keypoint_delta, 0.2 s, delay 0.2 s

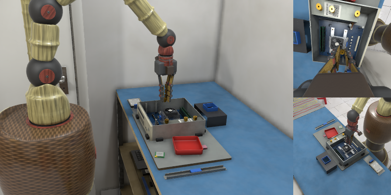R 89 549 1317, 1 100 1, -90 1 -43, 16. Camera 686, 0 39 92, 100 -1 0

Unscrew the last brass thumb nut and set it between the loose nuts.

R529503419496500490504500503
